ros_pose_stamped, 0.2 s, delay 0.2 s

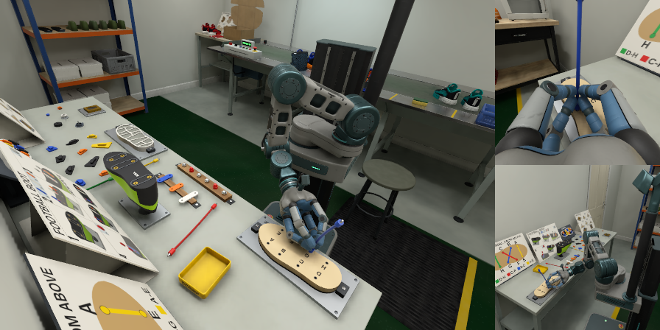R 495 213 72, 61 74 -29, 42 -61 -67, 9, tips 0 -15 157, 15 0 157, 0 14 157, -14 0 157. Base. Camera 982 288 609, -70 -43 -57, -56 82 7
pose: {position: {x: 0.4950, y: 0.2129, z: 0.0716}, orientation: {x: -0.803, y: -0.041, z: -0.400, w: 0.440}}
gripper: {position: 0.0093}
thumb: {thumb_x: 0.0000, thumb_y: -0.0145, thumb_z: 0.1573}
index: {index_x: 0.0152, index_y: 0.0000, index_z: 0.1573}
middle: {middle_x: 0.0000, middle_y: 0.0137, middle_z: 0.1565}
ring: {ring_x: -0.0138, ring_y: 0.0000, ring_z: 0.1569}
base: {forward: 0.0000, left: 0.0000, turn_left: 0.000}

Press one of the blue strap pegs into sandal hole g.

pose: {position: {x: 0.4936, y: 0.2098, z: 0.0565}, orientation: {x: -0.809, y: -0.040, z: -0.394, w: 0.435}}
gripper: {position: 0.0000}
thumb: {thumb_x: 0.0000, thumb_y: -0.0069, thumb_z: 0.1535}
index: {index_x: 0.0025, index_y: 0.0000, index_z: 0.1506}
middle: {middle_x: 0.0000, middle_y: 0.0039, middle_z: 0.1514}
ring: {ring_x: -0.0038, ring_y: 0.0000, ring_z: 0.1515}
